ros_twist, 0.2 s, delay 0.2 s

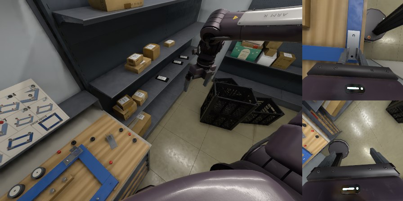R 468 -395 415, 0 0 -100, 0 -100 0, 110. L 39 507 96, 21 -32 -92, -83 -56 0, 31. Base. Camera 128 -25 792, 64 -23 -74, -34 -94 0

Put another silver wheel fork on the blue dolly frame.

right_twist: {linear: {x: 0.000, y: 0.000, z: 0.000}, angular: {x: 0.00, y: 0.00, z: 0.00}}
right_gripper: {position: 0.110}
left_twist: {linear: {x: -0.001, y: 0.001, z: -0.008}, angular: {x: 0.00, y: 0.00, z: 0.00}}
left_gripper: {position: 0.000}
cmd_vel: {linear: {x: 0.000, y: 0.000}, angular: {z: 0.00}}
